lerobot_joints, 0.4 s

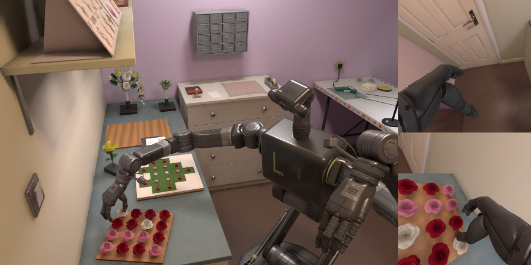R joints 80 55 -62 67 71 -59 6, 659 -437 81, 0 0 -100, 100 5 0, 52, tips 15 14 124, 23 81 125, 6 81 125, -10 40 66, -21 39 60. L joints 116 57 -47 99 82 -116 36, 454 330 420, 0 0 -100, -100 0 0, 96, tips 15 12 123, 21 -106 124, 4 -106 125, -13 -107 122, -28 -104 102. Torso joints 178. Base. Camera 1027 518 973, -58 -66 -48, -75 67 -3
{"right_j1.pos": 80.3, "right_j2.pos": 54.9, "right_j3.pos": -61.9, "right_j4.pos": 66.6, "right_j5.pos": 71.5, "right_j6.pos": -59.5, "right_j7.pos": 6.3, "right_grip.pos": 54, "right_thumb_x.pos": 15.2, "right_thumb_y.pos": 13.7, "right_thumb_z.pos": 124.4, "right_index_x.pos": 23.2, "right_index_y.pos": 80.8, "right_index_z.pos": 125.5, "right_middle_x.pos": 6.4, "right_middle_y.pos": 80.8, "right_middle_z.pos": 125.5, "right_ring_x.pos": -9.7, "right_ring_y.pos": 40.3, "right_ring_z.pos": 66.4, "right_little_x.pos": -20.8, "right_little_y.pos": 38.9, "right_little_z.pos": 59.6, "left_j1.pos": 115.5, "left_j2.pos": 57.1, "left_j3.pos": -47.4, "left_j4.pos": 99.4, "left_j5.pos": 81.7, "left_j6.pos": -115.6, "left_j7.pos": 36.1, "left_grip.pos": 100, "left_thumb_x.pos": 15.0, "left_thumb_y.pos": 12.0, "left_thumb_z.pos": 123.1, "left_index_x.pos": 21.1, "left_index_y.pos": -105.7, "left_index_z.pos": 124.2, "left_middle_x.pos": 4.0, "left_middle_y.pos": -106.2, "left_middle_z.pos": 125.3, "left_ring_x.pos": -12.5, "left_ring_y.pos": -106.9, "left_ring_z.pos": 121.5, "left_little_x.pos": -28.1, "left_little_y.pos": -104.4, "left_little_z.pos": 102.2, "t1.pos": 177.9, "forward.pos": 0.0, "left.pos": 0.0, "turn_left.pos": 0.0}

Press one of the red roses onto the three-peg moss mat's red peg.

{"right_j1.pos": 79.4, "right_j2.pos": 52.9, "right_j3.pos": -62.1, "right_j4.pos": 63.7, "right_j5.pos": 71.1, "right_j6.pos": -58.0, "right_j7.pos": 5.0, "right_grip.pos": 54, "right_thumb_x.pos": 15.3, "right_thumb_y.pos": 13.5, "right_thumb_z.pos": 124.4, "right_index_x.pos": 23.2, "right_index_y.pos": 80.6, "right_index_z.pos": 125.5, "right_middle_x.pos": 6.4, "right_middle_y.pos": 80.1, "right_middle_z.pos": 125.4, "right_ring_x.pos": -9.7, "right_ring_y.pos": 40.4, "right_ring_z.pos": 66.5, "right_little_x.pos": -21.3, "right_little_y.pos": 38.9, "right_little_z.pos": 59.7, "left_j1.pos": 115.5, "left_j2.pos": 57.1, "left_j3.pos": -47.4, "left_j4.pos": 99.3, "left_j5.pos": 81.7, "left_j6.pos": -115.6, "left_j7.pos": 36.1, "left_grip.pos": 100, "left_thumb_x.pos": 15.0, "left_thumb_y.pos": 12.0, "left_thumb_z.pos": 123.1, "left_index_x.pos": 21.1, "left_index_y.pos": -105.7, "left_index_z.pos": 124.2, "left_middle_x.pos": 4.0, "left_middle_y.pos": -106.2, "left_middle_z.pos": 125.3, "left_ring_x.pos": -12.5, "left_ring_y.pos": -106.9, "left_ring_z.pos": 121.5, "left_little_x.pos": -28.1, "left_little_y.pos": -104.4, "left_little_z.pos": 102.2, "t1.pos": 177.9, "forward.pos": 0.0, "left.pos": 0.0, "turn_left.pos": 0.0}
